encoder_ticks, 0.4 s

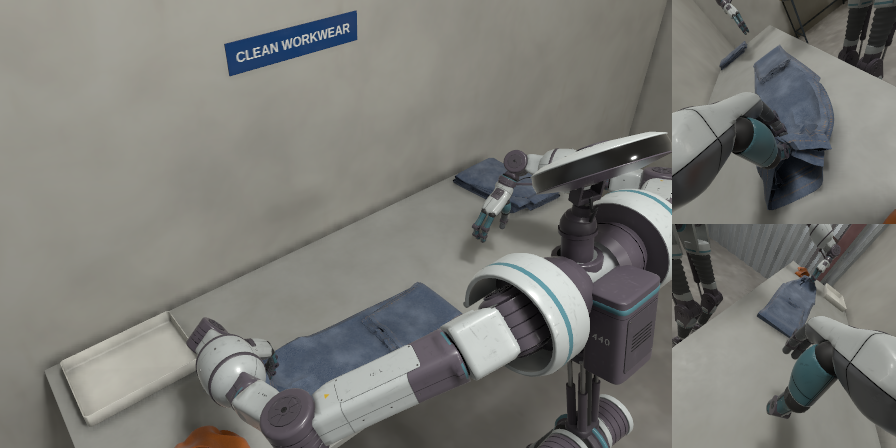R joints 56 71 -54 94 113 -74 -79, 570 -422 968, 0 1 -100, -2 100 1, 90, tips 21 3 153, 30 113 155, 6 113 154. L joints 52 66 -52 75 113 -77 -95, 589 528 882, 0 0 -100, 0 100 0, 3, tips 22 -56 150, 30 -80 153, 6 -79 153. Torso joints 549. Base. Camera -425 934 2176, 67 -46 -58, -59 -80 -4
2689,2850,1435,3117,3329,1209,1151,90,21,3,153,30,113,155,6,113,154,2641,2802,1456,2899,3330,1167,969,3,22,-56,150,30,-80,153,6,-79,153,549,0,0,2048

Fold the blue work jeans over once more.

2687,2849,1434,3115,3328,1210,1150,90,21,3,153,30,113,155,6,113,154,2668,2825,1444,2978,3326,1173,1044,0,26,-83,136,29,-59,146,7,-70,150,550,0,0,2048
